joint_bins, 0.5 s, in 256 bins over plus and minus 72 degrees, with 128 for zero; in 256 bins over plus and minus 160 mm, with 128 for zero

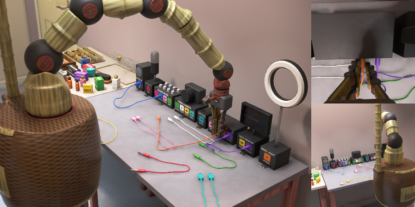R joints 20 44 34 61 0 40 -17, 679 -231 854, 0 0 -100, -4 -100 0, 11. Torso joints 327. Base. Camera -467 -1245 1697, 56 71 -43, 78 -62 0

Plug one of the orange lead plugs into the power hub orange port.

127 131 126 125 129 128 128 1 128 128 128 128
